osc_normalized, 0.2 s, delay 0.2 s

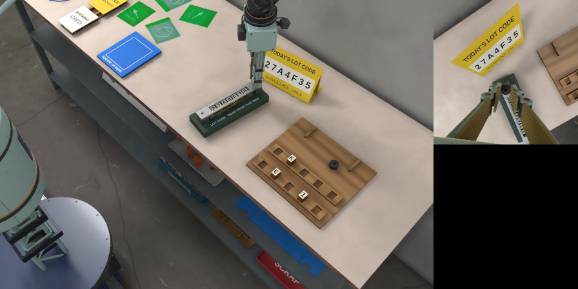R 807 -318 919, 0 0 -100, -62 -79 0, 27. Base. Camera 67 -990 1986, 37 44 -82, 74 -67 -3

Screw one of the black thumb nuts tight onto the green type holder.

[0.000, 0.000, 0.000, 0.000, 0.000, -0.307, 0.78, 0.000, 0.000, 0.000]
